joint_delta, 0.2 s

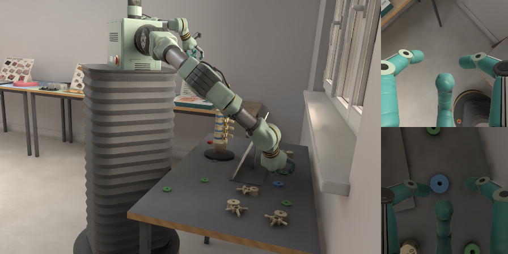R joints 3 74 -38 66 -47 36 -163, 412 -595 59, 59 25 -77, 14 -97 -21, 47, tips 0 -31 137, 37 22 147, 18 -11 95. L joints 121 60 -109 123 100 -95 -144, 526 326 437, 57 15 -81, 49 -85 19, 48, tips 0 32 139, 38 -22 146, 18 11 95. Torso joints 447. Base. Camera -434 -1434 523, 46 85 -25, 89 -46 5

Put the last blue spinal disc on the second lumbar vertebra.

R510490495489490509495501t500500501i500499499m500500500 L500500500502499499502501t500500500i500500500m500500500 B500500500
